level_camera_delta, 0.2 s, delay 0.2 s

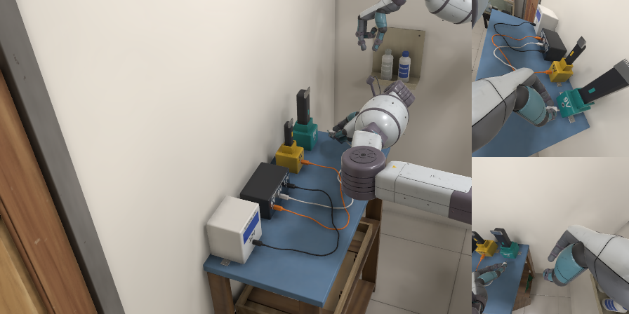R 379 938 1801, -13 91 -40, -77 16 62, 10, tips 22 37 153, 23 79 155, 9 55 92. L 235 1160 1609, -55 59 59, 52 -31 79, 0, tips 21 -44 152, 24 -72 154, 9 -55 79. Base. Camera 1233, -6 61 79, 100 10 0

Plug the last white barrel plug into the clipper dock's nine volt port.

R500500500500500500501t500500500i500500500m500500499 L506513492506470490500t503485495i502516494m500500500
